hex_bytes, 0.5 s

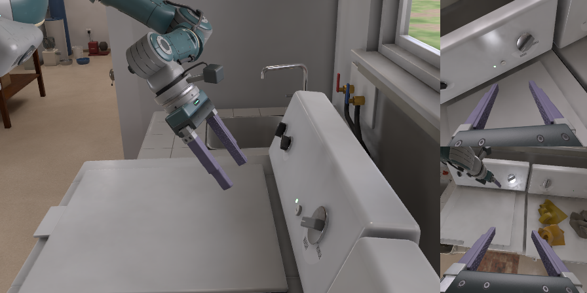R -331 187 560, 65 76 5, 4 3 -100, 80. L 9 351 713, 55 83 -12, -35 9 -93, 68. Camera 496, -1 40 92, 100 3 0

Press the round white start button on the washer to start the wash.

80080080080080080000080080080080080080000F
